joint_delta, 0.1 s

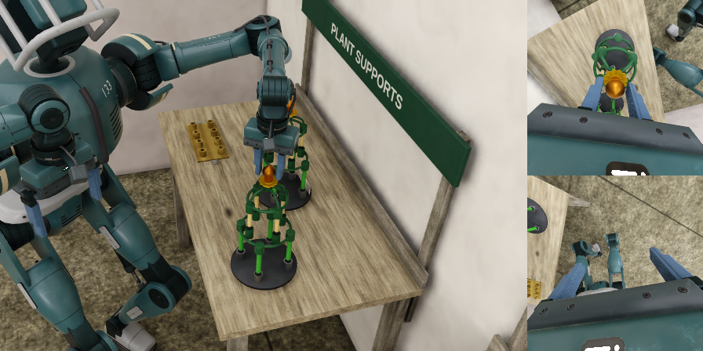R joints 133 55 -95 125 -53 100 -108, 300 -198 1061, 0 0 -100, 0 -100 0, 110. L joints 109 51 -98 106 104 -94 162, 438 224 952, -1 0 -100, -95 -30 1, 39. Torso joints 298. Base. Camera 979 -611 1740, -43 65 -63, 81 58 4

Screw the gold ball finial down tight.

L496500505500498497442500 B500500500
